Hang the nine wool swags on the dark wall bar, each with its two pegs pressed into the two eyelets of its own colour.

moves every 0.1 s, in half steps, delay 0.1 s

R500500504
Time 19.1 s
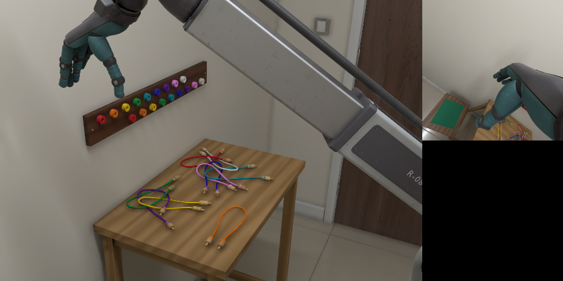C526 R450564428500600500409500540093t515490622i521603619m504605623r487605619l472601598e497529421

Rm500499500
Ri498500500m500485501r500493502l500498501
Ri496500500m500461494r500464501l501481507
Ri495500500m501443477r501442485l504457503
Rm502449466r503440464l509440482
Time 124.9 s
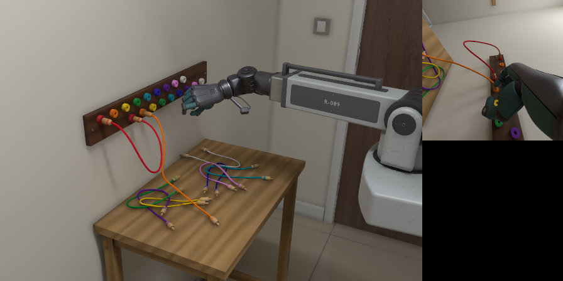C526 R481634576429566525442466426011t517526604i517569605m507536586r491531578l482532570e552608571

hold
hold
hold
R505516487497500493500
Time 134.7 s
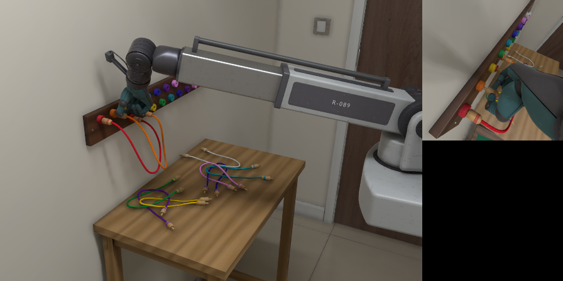C526 R437623540449585485530534589000t517536605i519558604m507533570r492529564l483531556e482578520

hold
hold
hold
hold
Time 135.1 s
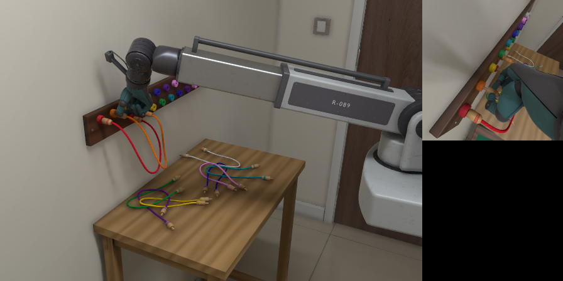C526 R437623540449585485530534589000t517536606i519558604m507533570r492529564l483531556e482578520

R495504504
R494504505t505530472i507473472
R494500505t505530471
R492496506i507473471
R488498508
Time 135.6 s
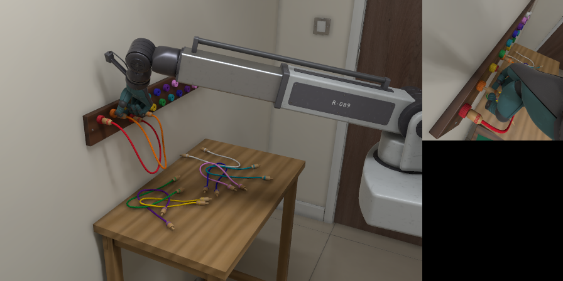C526 R437623540449585485530534589000t517536605i519558603m507533570r492529564l483531556e482578520

R484500507
R482502508
R480502509
R478502510t508529474
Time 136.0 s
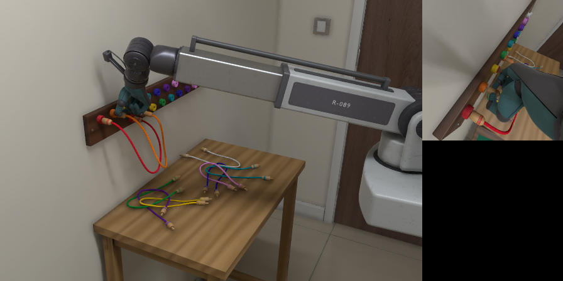C526 R436623541450585485530534589000t514538604i519560603m507533570r492529564l483531556e479578521

R478502510t509529473i508471473
hold
hold
hold
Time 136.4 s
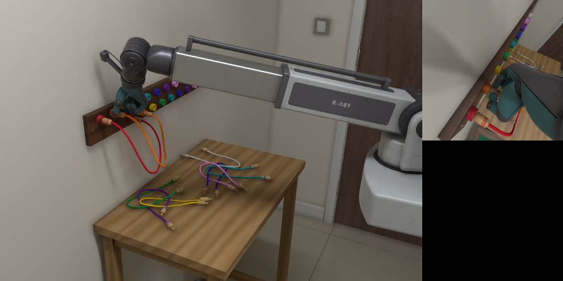C526 R434623541450585485531534589000t515538604i519560603m507533570r492529564l483531556e478578522

R497500503
R504500500
hold
R504500500t507528475i507473476
R503500501
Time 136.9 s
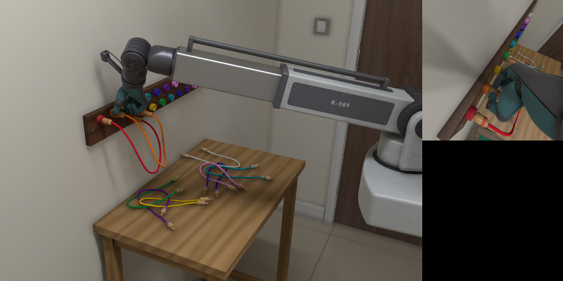C526 R434623541449585485530534589000t516538604i519560602m507533570r492529564l483531556e479578521

Rt505526477i506474479
Rt504522483i505478485
R501500502t501508495i501492496r500500499l500500501
Rt500500499i500501500r500500499l499500500
Rt500499500r499500500l501500500
R503500501i500501500r499500500l501500500
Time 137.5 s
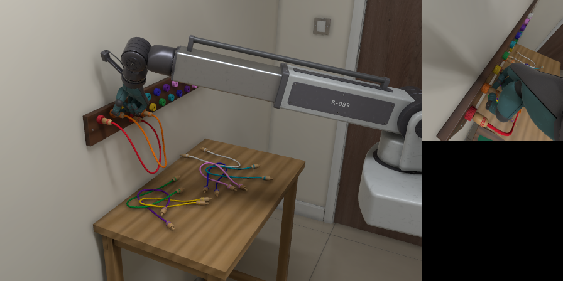C526 R434623541450585485530534589000t516536605i519560603m507533570r492529564l483531556e479578521

R522492495499500498500t500499500i500501500r500500501
R544486487498498496500t500497500i500503500r501500500
R571492482499492487500t501492500i499507501m500500505r500500503l500500502
R587506483499488478500t501491500i499508501m500501510r500501507l500500508
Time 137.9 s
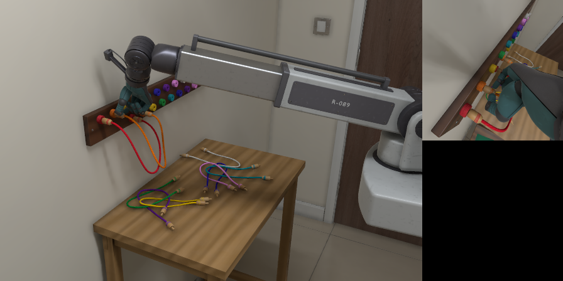C526 R441622539452586484530534589000t516534605i519563603m507533570r492529564l483531556e486576519

R594524489499486472500i499505501m500502511r499501506l500499508
R595540492499484468500t500497499i499501501m499503510l499501507
R591552497501482462500i499500501m499503507r500501503l500500503
R588556500502480460500t500500499m500501503r500501503l500501502
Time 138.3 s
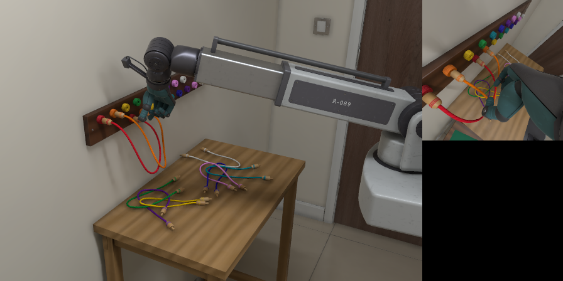C526 R458626536468593480527529592011t517526605i518569604m507534582r492530571l482531563e495579519

R582560503502478460500m500501503r500501503l500501502
R579564504504478459500r499501503l500501502
R575568506505480458500r499501504l500501505
R571570508507480457500
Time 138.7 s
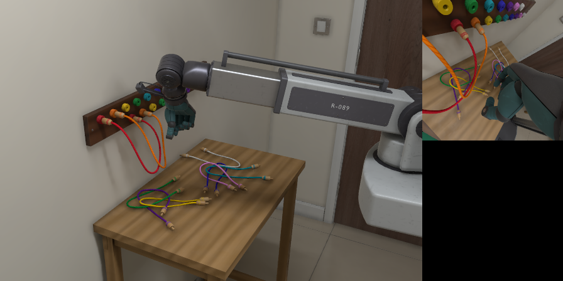C526 R479641536502598480518519596012t517526604i517570605m506536586r491531576l482532566e502592518

R569570508508478459500l500501502
R566572510508478459500l500500502
R564574511508480459500
R562578512511480460500
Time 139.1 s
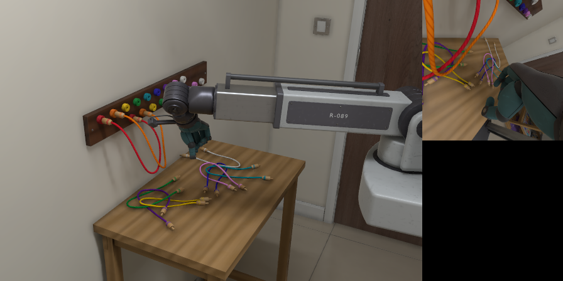C526 R493654537529595487509511599012t517526604i517570605m506536587r491532579l482532570e505604516

R560582512511480462500
R557584514512480464500
R551586517512482468500
R543586518511484471500
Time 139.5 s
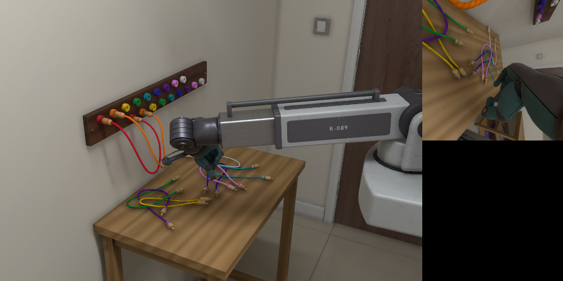C526 R508673540558582502495501600012t517526604i517570605m506536587r491532579l482532570e510629512

R530582519509486476500
R518574520509488481500
R501560522505492487500
R487546521503494492500
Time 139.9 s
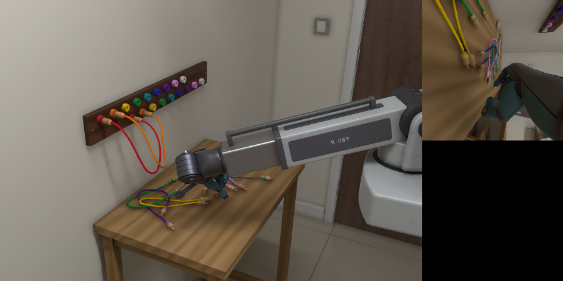C526 R514688544569571513486496599012t517526604i517570605m506536587r491532579l482532570e511644511

R487526515
R494510507
R499500503500500500500
hold
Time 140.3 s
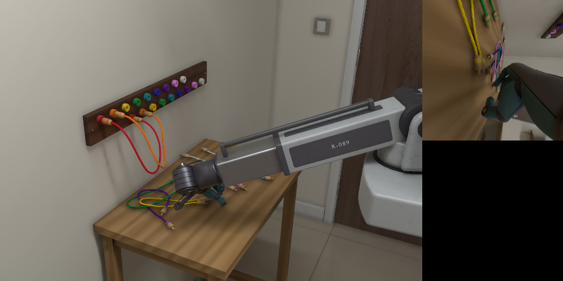C526 R513694547571568516483495598012t517526604i517570605m506536587r491532579l482532570e508650512

R497500503t500502500i500498500
R488502516499504503500r500499499
R474502529499508503500t501504499i501495498m500499498r501499496l501500498
R462504537t500499500i500499500m500501500r500500499l500501500
R459508536t500502499i500497499m500500499r500500498l501500500
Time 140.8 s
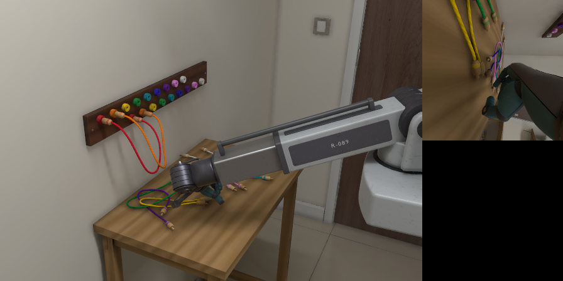C526 R510694550571569514486495599009t517528604i518567605m506536586r491531578l482532570e505651515

R474520525t500500501i500501501m500501501r500500501l500501502
R490530511
R499532503
R501526502t500501500i500498500l500500501
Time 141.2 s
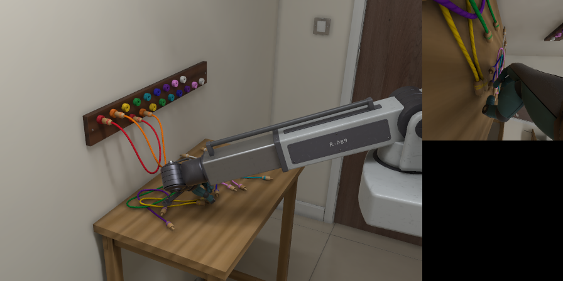C526 R504698554571569513487495599008t518529604i518567605m506536586r491531579l482532570e499654519

R501516502t500505500i500495500
R499508503i500495499r500500499
R498504501i501495499
Ri501495499
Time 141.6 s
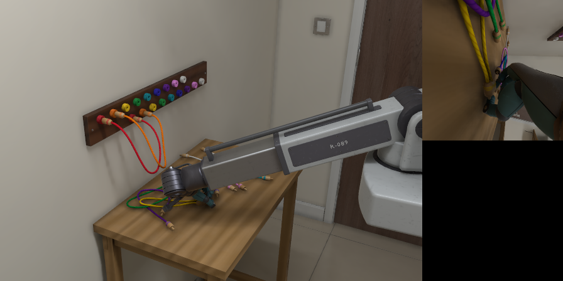C526 R504702554571569513486495599003t517532604i518563605m506536586r491531579l482532571e499657519

R501502502t501502500i501495499
Rt501502500i500495499
Rt501503500i500495499
Rt501504500i501495499
